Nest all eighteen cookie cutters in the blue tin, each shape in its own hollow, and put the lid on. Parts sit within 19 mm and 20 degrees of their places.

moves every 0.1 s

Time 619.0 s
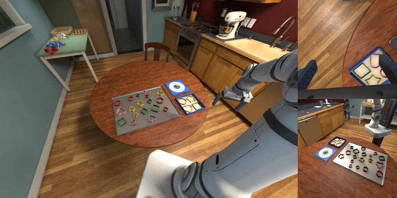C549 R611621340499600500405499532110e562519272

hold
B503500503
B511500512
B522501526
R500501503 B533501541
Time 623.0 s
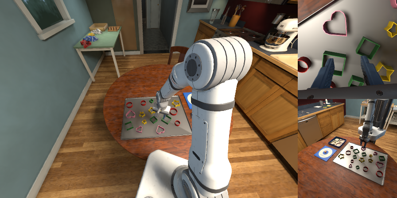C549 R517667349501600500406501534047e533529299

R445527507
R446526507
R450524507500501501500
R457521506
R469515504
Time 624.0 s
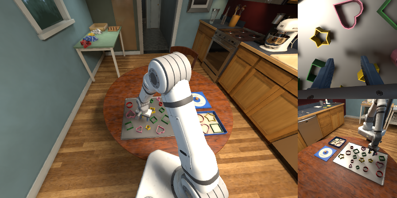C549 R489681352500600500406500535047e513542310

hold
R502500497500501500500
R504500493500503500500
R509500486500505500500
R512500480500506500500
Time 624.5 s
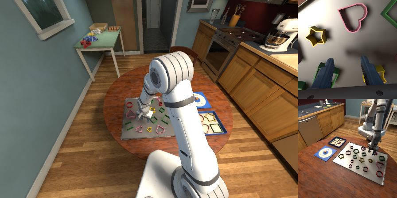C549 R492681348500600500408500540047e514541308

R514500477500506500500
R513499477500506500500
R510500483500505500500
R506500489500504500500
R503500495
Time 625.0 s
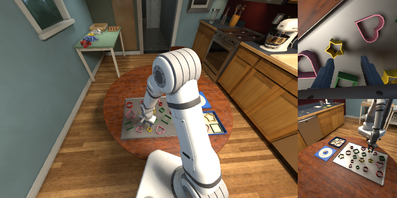C549 R497681339500600500412500547047e516537305

R501500498
hold
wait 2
R502500497
R504500494
R506500489
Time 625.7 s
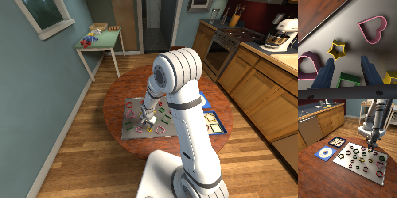C549 R498681338500600500412500547047e516537304

R507500487500499500500
R507500488
R505500491
R503500495
hold
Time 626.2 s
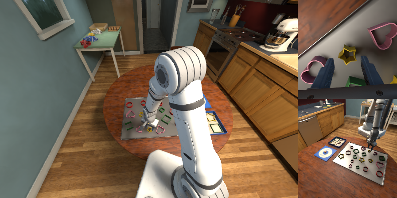C549 R500681333500600500412500547047e517535303

hold
hold
R500507500500499500500
R500514500500497500496
R500518500
R500516500
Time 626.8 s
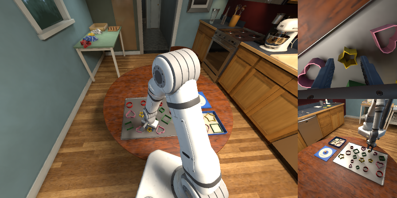C549 R501686333500600500410500544043e515538306

R500509500500500501496
R500503500
R500500500500500500496
hold
R500500500500500500496
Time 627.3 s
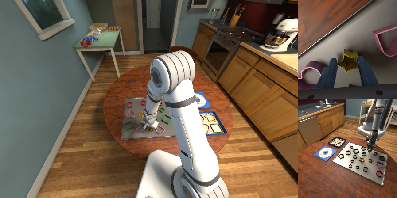C549 R501688333500600500410500544036e514540308

hold
hold
hold
R500494500
R500487500
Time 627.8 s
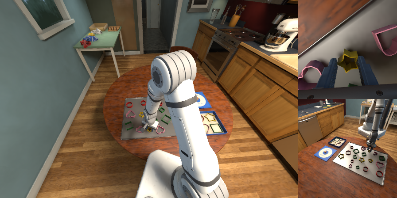C549 R501687333500600500410500544036e515540307

R502475500
R505468500500501500500
R514470503500502500500
R524479505500504499500
R538490508500504499500
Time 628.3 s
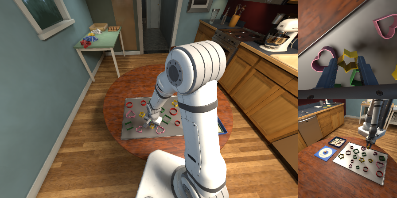C549 R507674335500600500412500548036e523531299

R548497511500505500500
R555500512500505500500
R556500513500505500500
R557500512500504499500
R557500513500504499500
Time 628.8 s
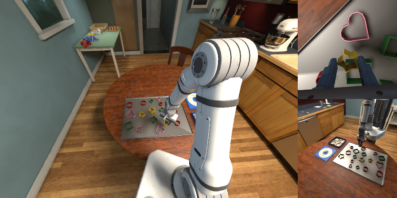C549 R535674341499600500416499554036e539530302

R557500513500504499500
R557500513500504499500
R558500513500504499500
R558500513500504499500
R557500513500505499500
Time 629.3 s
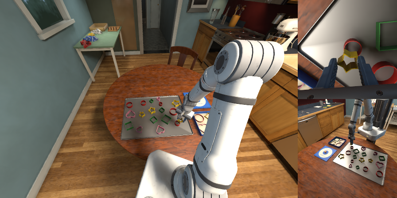C549 R563674348500600500420500560036e555532305

R557500513500505499500
R557500513500505499500
R557500513500504500500
R557500513500504500500
R558500513500504499500
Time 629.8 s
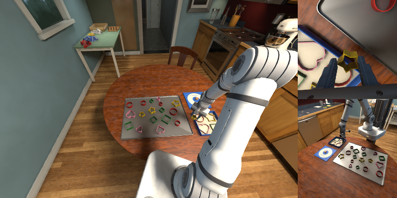C549 R592674355499600500425499567036e570536307

R557501513500505499500
R557503513500505499500
R557505513500505499500
R556506512500504499500
R551507511500504500500
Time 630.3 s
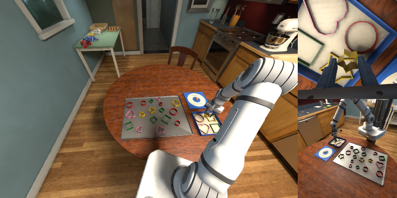C549 R621676361500600500431500572036e585545310

R544506510500504500500
R532505507500504499500
R520503505501503499500
R509501502
hold
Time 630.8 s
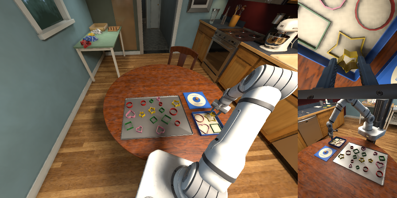C549 R633678364500600500435500576036e593552312

hold
hold
hold
R499507500500501500500
R499514500
R499521499
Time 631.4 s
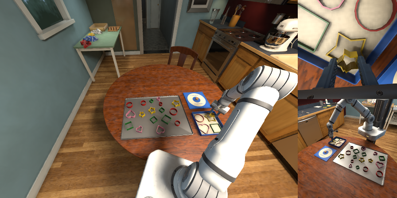C549 R632682364500600500435500576036e594553313

R500521499
R500517500
R500512500500500500510
R500506500500500500508
hold
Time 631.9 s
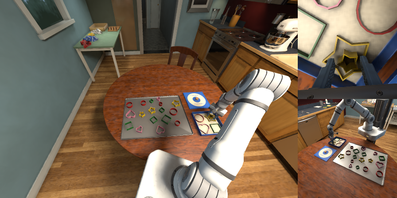C549 R632689364500600500435500576044e596558316

R500500500
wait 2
R500494500
R499487500
R497477500
R493472500500500500515
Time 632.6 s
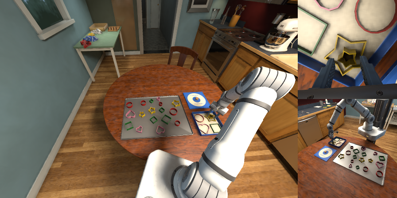C549 R632682364500600500435500576044e595555314

R483476500
R471485501500499500500
R457494502
R448498503
R443500503
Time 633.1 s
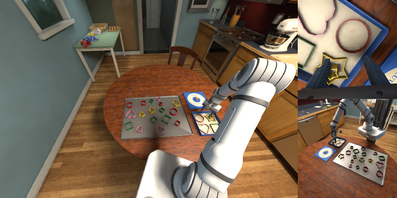C549 R613677365500600500435500576059e584547313

R442500503500499500500
R441500503
R441500504
R441500503500499501500
R442500503
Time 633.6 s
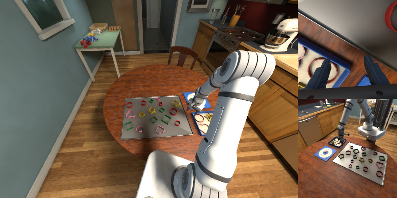C549 R583677366500600500433500575059e568542315

R442499503
R441500503
R441500504500499500500
R442500503
R442499503
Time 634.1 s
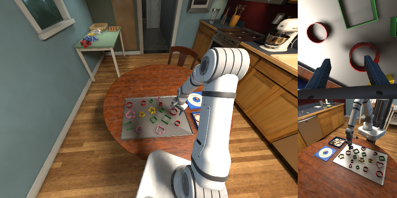C549 R554677367501600500433501574059e552540316

R442500503
R441500504500499501500
R441500504
R441499503
R442500502
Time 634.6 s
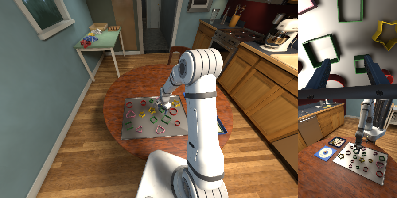C549 R524677369501600500432501573059e535541316

R442501503500499501500
R442503504
R442504504
R442506503501499500500
R447507502
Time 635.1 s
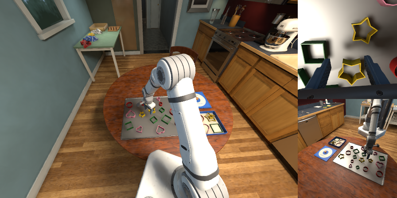C549 R497679370500600500431500573059e519546317

R454507502
R468505502
R480503501
R491500501
hold
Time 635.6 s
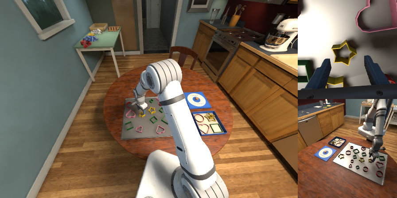C549 R482681370500600500431500572059e511550317

R500500500
hold
hold
R500504499500499500500
R500508497
R500513496
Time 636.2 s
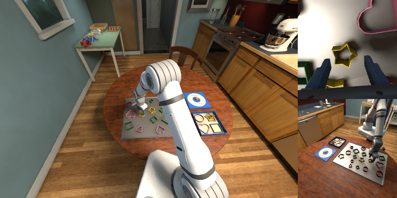C549 R482683370500600500430500572059e510551318

R500515497500500500496
R500514499
R500512499
R500507500500500500496
hold
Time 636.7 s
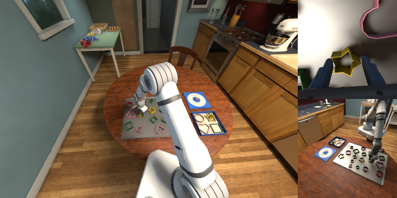C549 R482689369500600500430500572051e509554320

R500499500500500500496
hold
R500500500500500500496
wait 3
R500493500
R501486500
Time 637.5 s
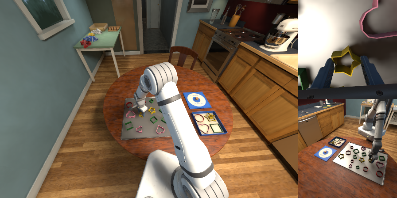C549 R482688369500600500430500572048e509554320

R502475499
R505469499500499500500
R514471499500497500500
R526479498499495500500
R540490498499494500500
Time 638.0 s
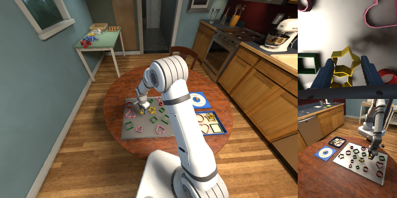C549 R488676369500600500428500569048e515545315

R550497498500494500500
R556500498500495500500
R558500498500495500500
R559500498500494499500
R559500497500494499500
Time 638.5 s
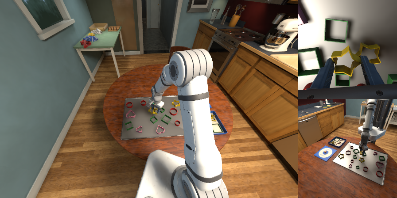C549 R515675368500600500421500561048e530540315

R559500497500494499500
R559499497500494500500
R559500498500494500500
R558500498500495499500
R558500497500495499500
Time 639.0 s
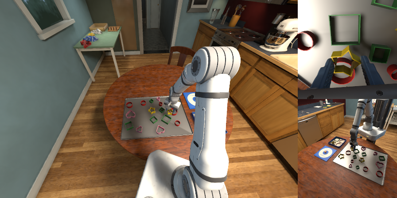C549 R545675367499600500415499553048e546539315

R559499497499494499500
R559499497499494499500
R559500498500494499500
R559500498500495500500
R559500498500495500500
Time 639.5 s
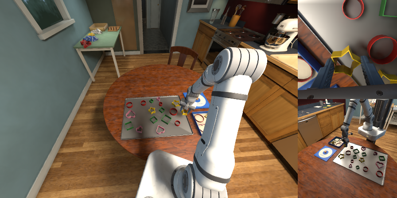C549 R575675367500600500410500544048e562540314

R559500497500494499500
R558500497500494499500
R558501498500494499500
R559503498500495500500
R559505498500494500500
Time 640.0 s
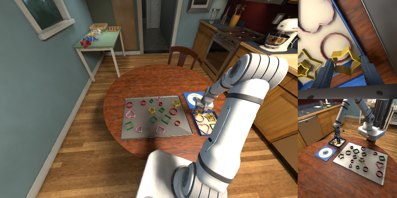C549 R604675366500600500406500535048e578544313

R558506497500494500500
R553507498500494499500
R546507498500495499500
R532505498500496499500
R520503498500496499500
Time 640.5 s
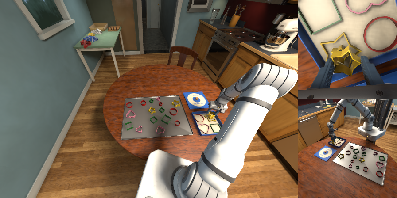C549 R629679365500600500403500526048e592552313

R509501499
hold
hold
hold
hold
hold
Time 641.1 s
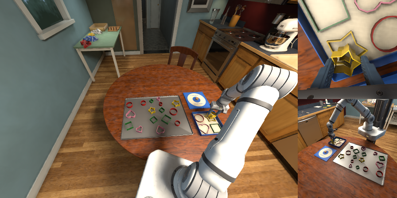C549 R631679365501600500403501523048e593552313

R500503500
R500508501
R500512501
R499514500
R499514499
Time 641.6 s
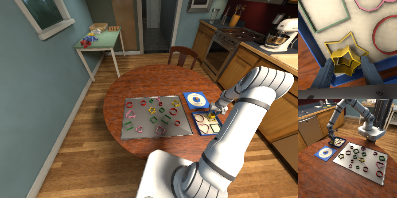C549 R631684365501600500403501523048e594555314

R500515500
R500512500
R500509500500501500510
R500504500500501500508
hold
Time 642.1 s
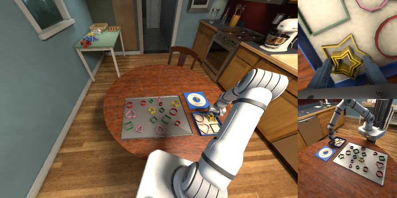C549 R631689365500600500403501524056e595558317

hold
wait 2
R500494499
R499487499500500501500
R497478500
R494474501500501500515
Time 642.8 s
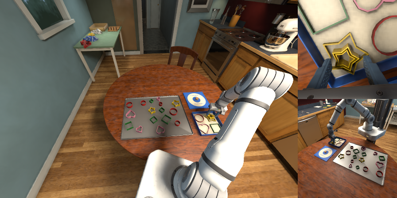C549 R630683365500600500403500524056e594555315

R483478502500502500500
R471486503500503500500
R458495505500503500500
R449498507500504500500
R444500507500504500500
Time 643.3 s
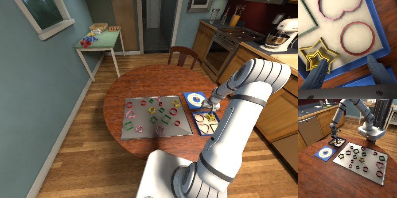C549 R612678367500600500405500530071e584548314

R442500507500504500500
R442500507500503501500
R442500507501504501500
R443500507501504501500
R442500507500504500500
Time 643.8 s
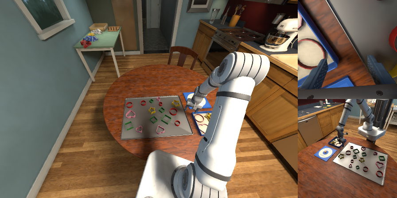C549 R583678370500600500407500536071e568544317

R442500507500503500500
R442500507500503500500
R442499507500504501500
R442499507500504501500
R442500507500504501500
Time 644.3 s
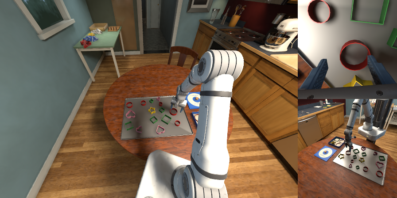C549 R553678373500600500409500542071e552543319

R443501507500504501500
R443502507500504500500
R442504507500504500500
R442507507500503501500
R443509507500503501500
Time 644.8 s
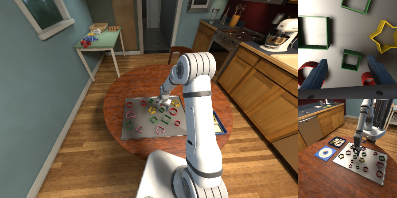C549 R524680377500600500412500548071e536546321

R448508507501504501500
R455507506501504500500
R468505503500503500500
R480504502500502501500
R491502501
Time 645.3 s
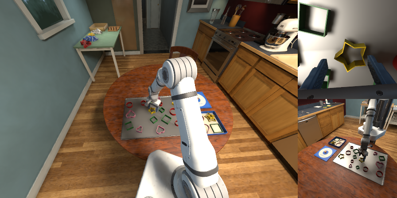C549 R507683378500600500415500553071e524550323

hold
R500499500500500500500
R500499500
hold
R500503500
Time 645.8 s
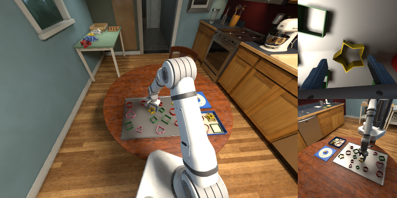C549 R506683379500600500415500553071e524550323

R500509500500501500500
R500513501500501500496
R500513501500501500500
R500509500
R500504499500500500496
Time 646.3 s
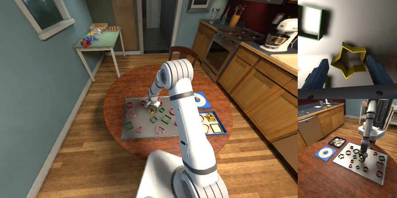C549 R506689379500600500416500554063e523554326

hold
R500499500500500500496
hold
R500500500500500500496
hold
hold
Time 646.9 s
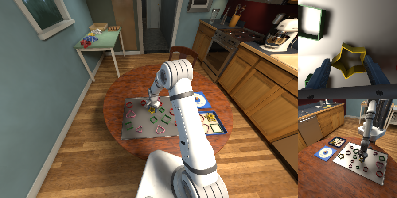C549 R506689379500600500416500554059e523554326

R500494500
R500486500
R501475500
R505469499500501500500
R515471498500502500500
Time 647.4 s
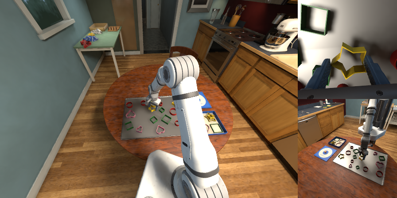C549 R508678379500600500416500555059e525549322

R526479496500503500500
R540489495500504500500
R550496493500504500500
R557500492500504500500
R559501492499503499500
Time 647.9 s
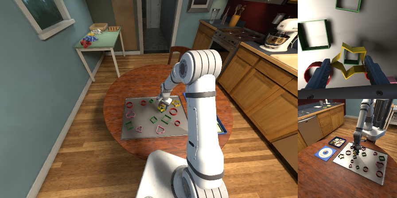C549 R530675376499600500420499560059e537542318

R559500492500503499500
R559500492500503499500
R560500492500504500500
R560500492500504500500
R559500492500504500500
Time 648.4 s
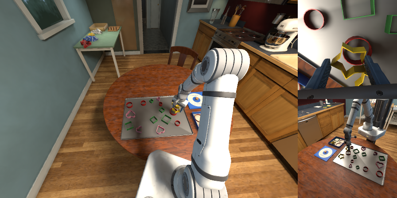C549 R560675372499600500424499565059e553541317

R559499492500504499500
R559499492500504499500
R560500492500503499500
R559500492499503499500
R559500492499504499500
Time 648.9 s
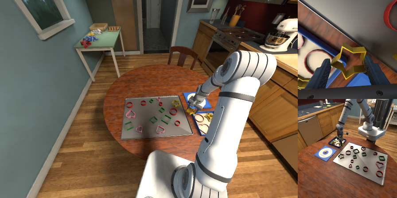C549 R590674369500600500428500569059e569542314

R559501492500504500500
R560502492500504500500
R559505492500503500500
R558507492500503499500
R553508492500504499500
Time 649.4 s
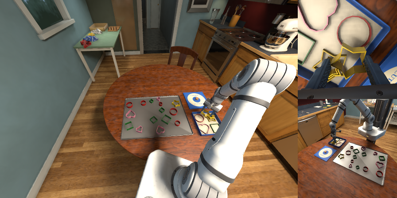C549 R620677365499600500432500574059e585547313

R546507494500504499500
R533505496500503499500
R521503497500502500500
R509501498
R503500500
